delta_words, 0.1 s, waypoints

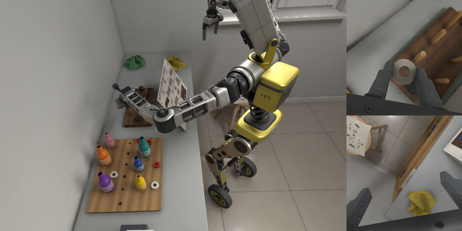R 212 641 1328, 0 100 0, -71 0 -71, 110. L -327 820 877, -32 81 49, 83 0 55, 37. Base. Camera 1003, -4 73 69, 100 5 0

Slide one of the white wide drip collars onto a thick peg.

R right 0 L right 1 down 6 away 28 cw 4 close 10 B500500500
